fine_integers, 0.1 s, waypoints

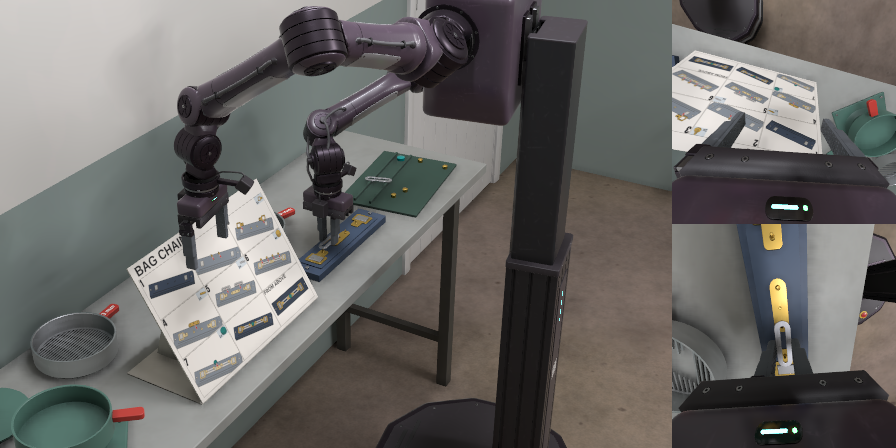R 388 -12 53, 0 0 -100, -99 16 0, 21. L 434 463 288, 0 0 -100, 0 100 0, 110. Base. Camera -409 1855 1259, 33 -80 -50, -93 -38 -2
38755,-1234,5299,20330,-23937,74,2087,43419,46265,28802,-5,-31402,28,11000,0,0,0

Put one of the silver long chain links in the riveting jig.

38792,-1231,5155,20340,-23942,62,0,43423,46243,28797,-5,-31410,13,11000,-20,-21,-1
